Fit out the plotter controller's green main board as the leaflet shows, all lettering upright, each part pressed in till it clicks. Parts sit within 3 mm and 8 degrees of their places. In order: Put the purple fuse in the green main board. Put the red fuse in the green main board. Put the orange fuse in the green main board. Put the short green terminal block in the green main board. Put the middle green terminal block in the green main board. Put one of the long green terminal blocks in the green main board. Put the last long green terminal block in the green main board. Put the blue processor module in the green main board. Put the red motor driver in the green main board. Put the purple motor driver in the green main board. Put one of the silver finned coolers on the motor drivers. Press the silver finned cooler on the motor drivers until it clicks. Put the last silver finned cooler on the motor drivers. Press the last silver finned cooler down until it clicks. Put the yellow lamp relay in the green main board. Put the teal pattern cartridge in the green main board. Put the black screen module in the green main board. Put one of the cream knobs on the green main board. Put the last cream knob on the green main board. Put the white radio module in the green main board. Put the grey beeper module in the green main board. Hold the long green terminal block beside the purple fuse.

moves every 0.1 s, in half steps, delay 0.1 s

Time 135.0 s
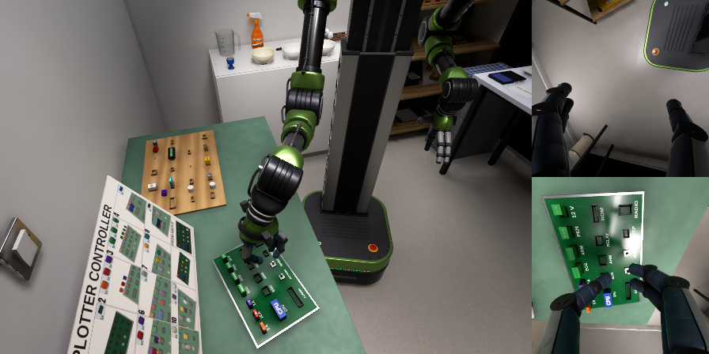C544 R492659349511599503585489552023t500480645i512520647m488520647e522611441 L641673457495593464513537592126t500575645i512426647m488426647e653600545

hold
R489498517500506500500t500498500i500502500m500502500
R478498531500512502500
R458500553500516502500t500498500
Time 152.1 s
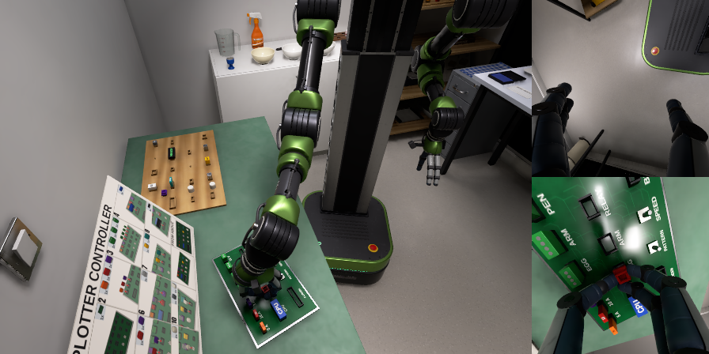C544 R490677335518598505597482519002t500490643i512516645m488503644e517615419 L642699457495593464513537592126t500575645i512426647m488426647e654625545

hold
hold
Rt500522487i500467485m500489494
Ri500467486
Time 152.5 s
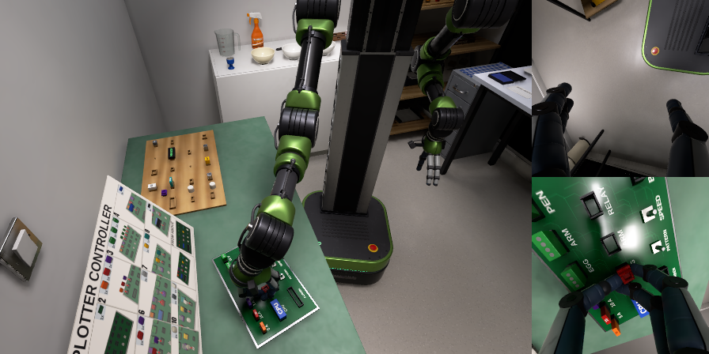C544 R490678335520598505596479519000t500495641i512520647m488498641e516614419 L641699457495593464513537592126t500575645i512426647m488426647e654625545

Rt500518490i500472489m500493496
R503508504t500508496i500488496m500497498
R503498504t500499500i500500501m500501500
R504494501t500498500i500501500m500502500
R506494499t500499500i500499500m500501500
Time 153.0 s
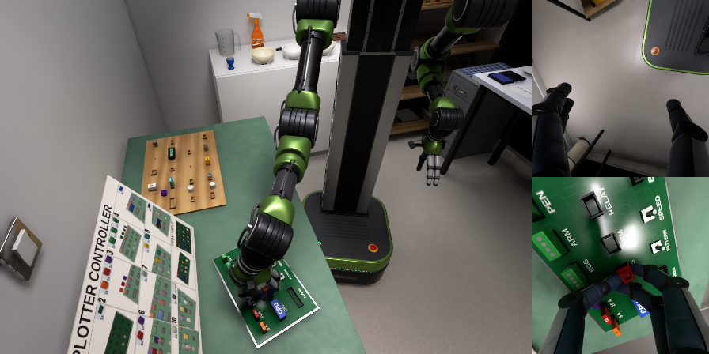C544 R489678335520598505596479519000t500493641i512522648m488499641e516614419 L641699457495593464513537592126t500575645i512426647m488426647e654625545

Rt500499500i500500499m500502500
R504496499t500496501i500504499m500506501
Rt500489503i500507499m500517504
Rt500488503i500506499m500519505
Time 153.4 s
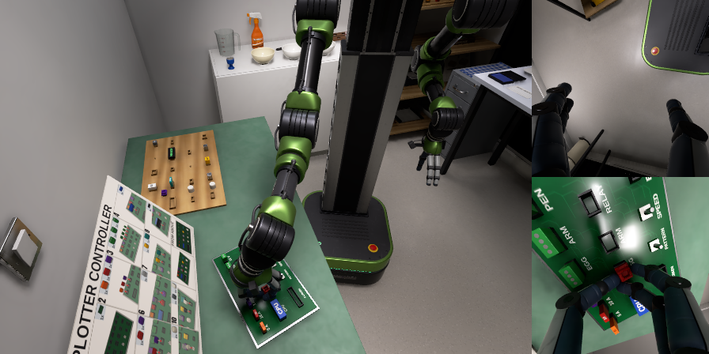C544 R490677334520598505596479519006t500490641i512523647m488503641e517615419 L641699457495593464513537592126t500575645i512426647m488426647e654625545

Rt500486504i500500499m500516505
Rt500486504i500496500
Rt500486504m500505501
Rt500485503
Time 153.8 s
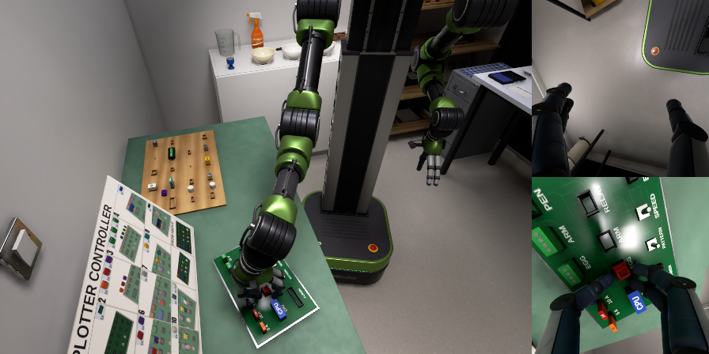C544 R491677334520598505596480519024t500482644i512525647m488520647e517614418 L642699457495593464513537592126t500575645i512426647m488426647e654625545

Rt500485503m500502500
Rt500485503
hold
Rt500487503
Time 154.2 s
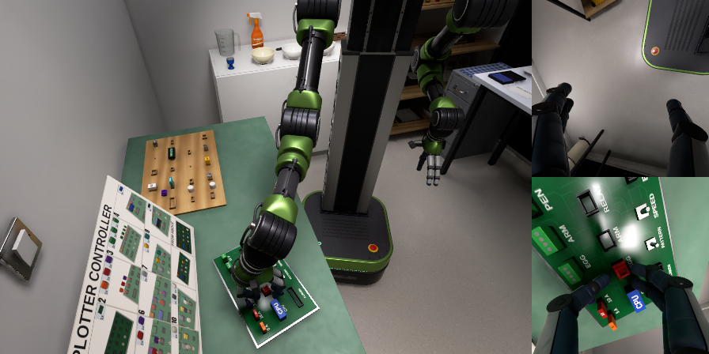C544 R491676334520598504596480519028t500477644i512523647m488522647e517614418 L642699457495593464513537592126t500575645i512426647m488426647e654625545

Rt500487503
hold
R496504503t500487503
R495488503t500487503
R492470510
R484452524500500502500
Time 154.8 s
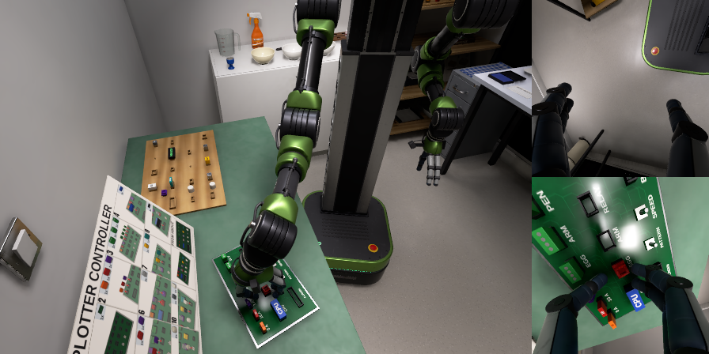C544 R491675334520598505596480519035t500471647i512523647m488523647e517614418 L642699457495593464513537592126t500575645i512426647m488426647e654625545

R470440545t500503499i500498500m500499500
R453442579499500504500t500519495i500491498m500492498
R430454610499502504500t500532488i500481493m500482493
R418468631499502506500t500537482i500475489m500474489
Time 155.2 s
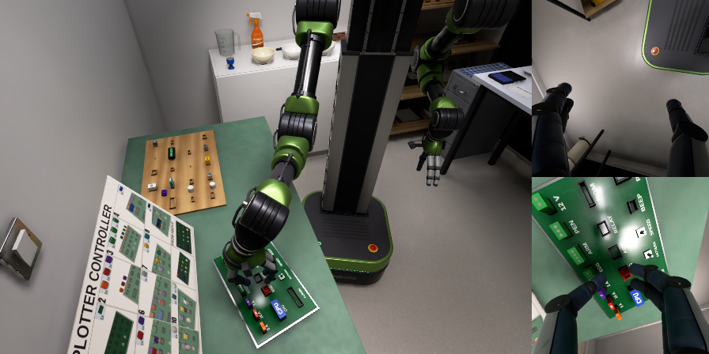C544 R485667341518598504597482519025t500477645i512518646m488519646e516620423 L641699457495593464513537592126t500575645i512426647m488426647e654625545

R410480639t500495502i500507502m500506502
R404488642501500506500t500482508
R401492645501500506500
R398494643499500506500i500507502
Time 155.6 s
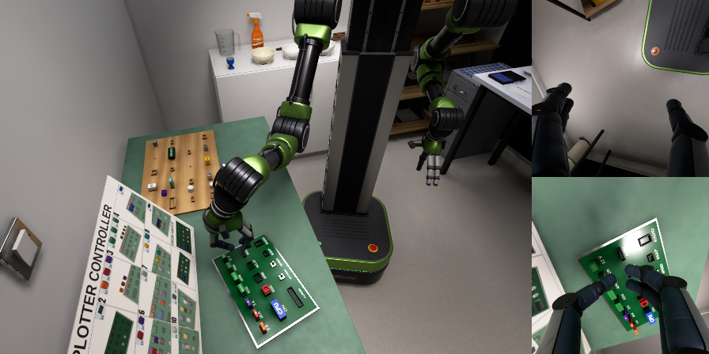C544 R470664363515599503597485518018t500482644i512517646m488517645e512632438 L641699457495593464513537592126t500575645i512426647m488426647e653625545

R398496643
R396496640499500506500
R393498638
R390500632499500506500
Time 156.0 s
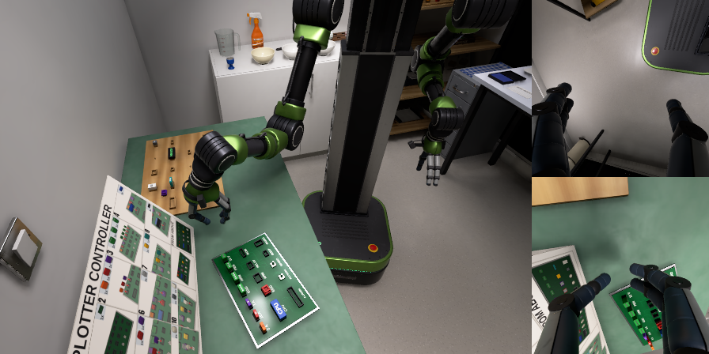C544 R453663385512599502598488518026t500478645i512521647m488521646e508640451 L641699457495593464513537592126t500575645i512426647m488426647e653625545

R385500629499502506500
R380500624499502506500
R375502617499502506500
R369506610499500506500
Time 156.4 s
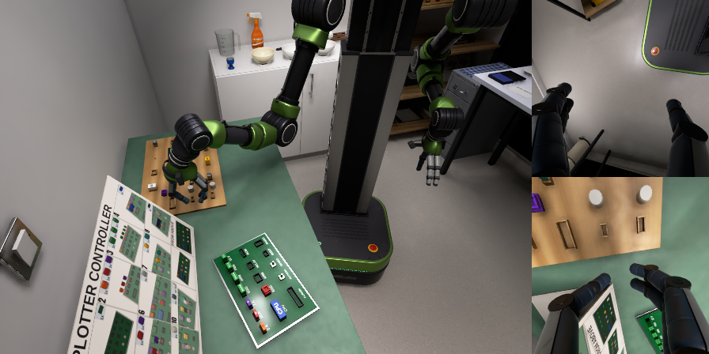C544 R434663405509600501598490518027t500478645i512521647m488521646e503643461 L641699457495593464513537592126t500575645i512426647m488426647e653625545

R369510598500500508500
R378514582500500508500
R395520564
R423530542499500506500
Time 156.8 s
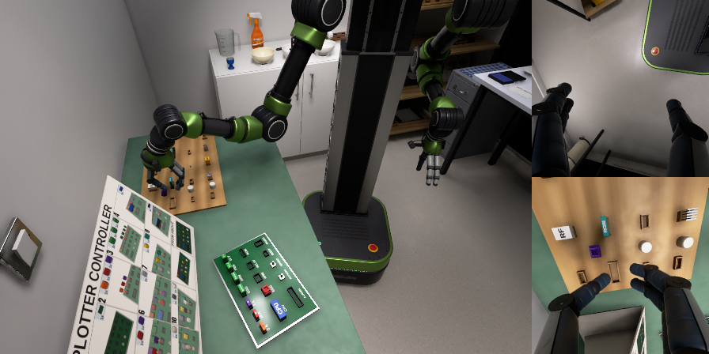C544 R414665420506600501598494518027t500478645i512521647m488521646e495641466 L641699457495593464513537592126t500575645i512426647m488426647e653625545

R450534526
R476530513
R491520506
R498510502
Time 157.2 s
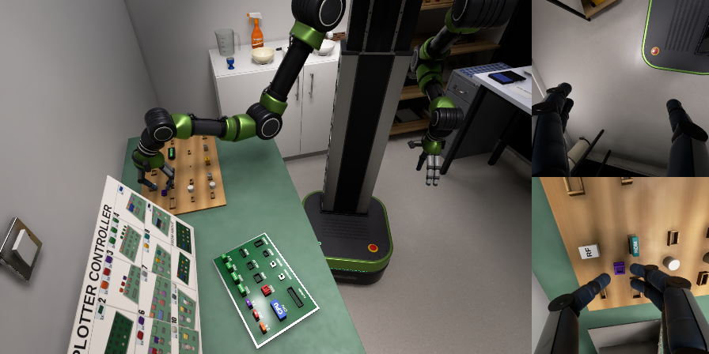C544 R405670425504600501598496518027t500478645i512521647m488521646e491640468 L641699457495593464513537592126t500575645i512426647m488426647e653625545

hold
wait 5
R504496499
hold
hold
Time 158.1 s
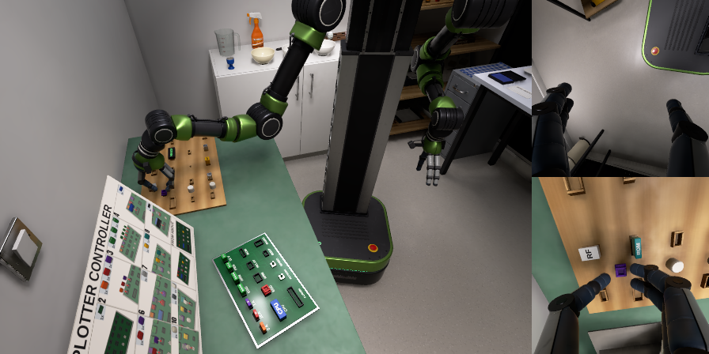C544 R405671425504600501598496518027t500478645i512521647m488521646e492640468 L641699457495593464513537592126t500575645i512426647m488426647e654625545

hold
R506506499
R507514496
R507524496
R504524497
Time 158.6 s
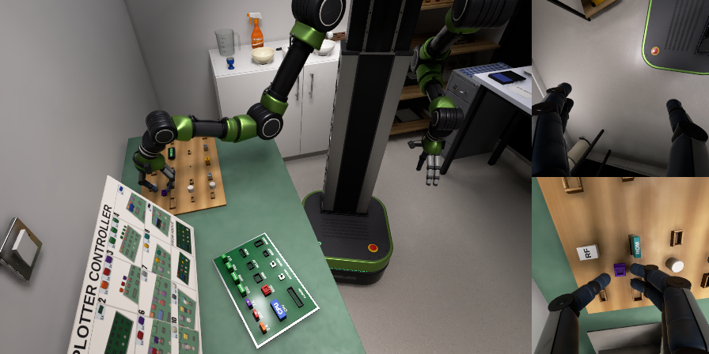C544 R405672424504600501598496518027t500478645i512521647m488521646e492640468 L641699457495593464513537592126t500575645i512426647m488426647e654625545

R502520500
R502514500
R502508502
R502504502
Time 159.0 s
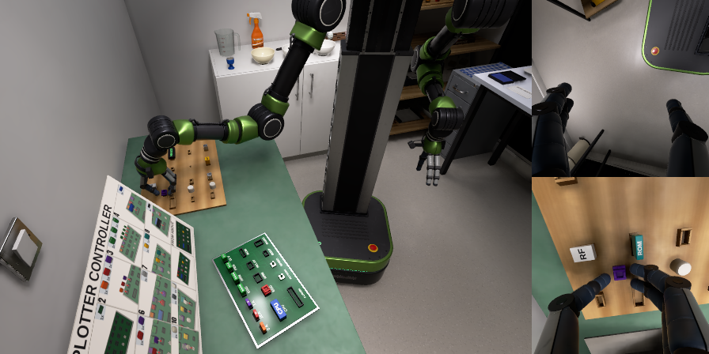C544 R405676424504600501598496518027t500478645i512521647m488521646e493641469 L641699457495593464513537592126t500575645i512426647m488426647e654625545

hold
R502500502
hold
hold
hold
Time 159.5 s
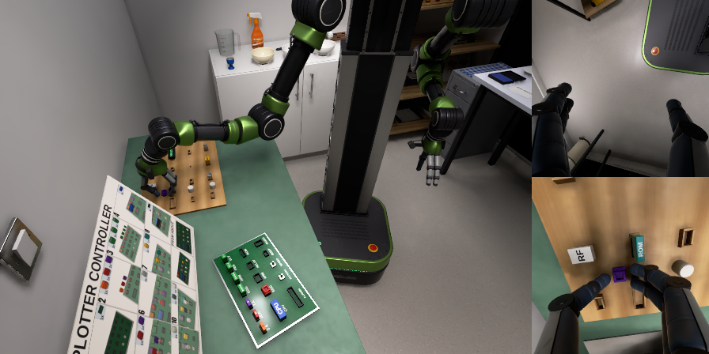C544 R405677424504600501598496518027t500478645i512521647m488521646e493641469 L641699457495593464513537592126t500575645i512426647m488426647e654625545

R502498502t500505500i500495500m500496500
R501498504498502502500
Ri500495500m500496500
Rt500505500i500495500m500496500
R502498502500500500500t500505500i500495500m500496500
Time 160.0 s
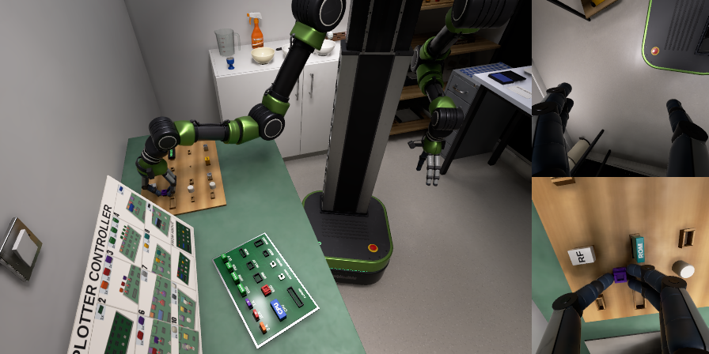C544 R405677424503600500599497517018t500482645i512517647m488517646e493641469 L641699457495593464513537592126t500575645i512426647m488426647e654625545

Ri500494500m500496500
Rt500501499i500498499m500499500
Rt500506497i500494497m500496498
Rt500512495i500491496m500492497
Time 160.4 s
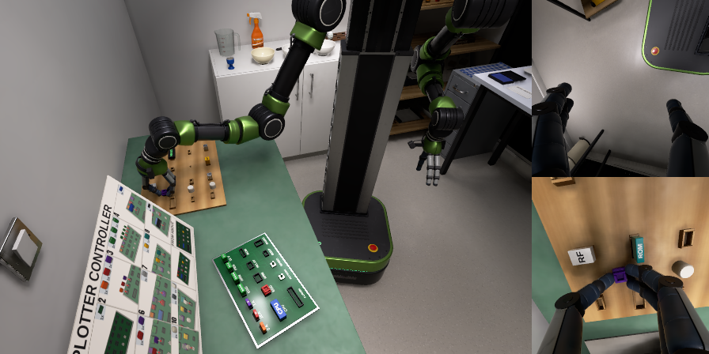C544 R405677424503600500598497517015t500484646i512515647m488515647e493641469 L641699457495593464513537592126t500575645i512426647m488426647e654625545

Rt500515493i500488495m500489495
Rt500514494m500491496
Ri500486494m500495498
R502488500t500519491i500478491m500491497
